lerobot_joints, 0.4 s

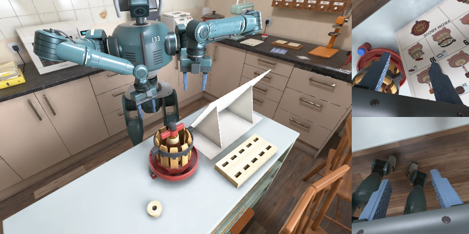R joints 112 15 -114 127 -87 62 77, 300 -20 100, 7 4 -100, 50 -86 0, 59. L joints 122 49 -102 116 -66 92 -129, 379 182 259, 0 -1 -100, 26 96 0, 60. Torso joints 458. Base. Camera 996 3 617, -77 13 -63, 18 98 -2
{"right_j1.pos": 112.3, "right_j2.pos": 15.4, "right_j3.pos": -114.4, "right_j4.pos": 126.6, "right_j5.pos": -87.5, "right_j6.pos": 61.9, "right_j7.pos": 77.0, "right_grip.pos": 54, "left_j1.pos": 121.9, "left_j2.pos": 48.5, "left_j3.pos": -101.7, "left_j4.pos": 115.9, "left_j5.pos": -65.9, "left_j6.pos": 92.0, "left_j7.pos": -129.5, "left_grip.pos": 54, "t1.pos": 458.2, "forward.pos": 0.0, "left.pos": 0.0, "turn_left.pos": 0.0}

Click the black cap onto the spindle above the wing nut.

{"right_j1.pos": 112.3, "right_j2.pos": 15.3, "right_j3.pos": -114.5, "right_j4.pos": 126.6, "right_j5.pos": -87.5, "right_j6.pos": 61.9, "right_j7.pos": 77.0, "right_grip.pos": 54, "left_j1.pos": 123.4, "left_j2.pos": 53.3, "left_j3.pos": -101.1, "left_j4.pos": 120.6, "left_j5.pos": -64.7, "left_j6.pos": 93.9, "left_j7.pos": -129.0, "left_grip.pos": 54, "t1.pos": 458.1, "forward.pos": 0.0, "left.pos": 0.1, "turn_left.pos": 0.0}
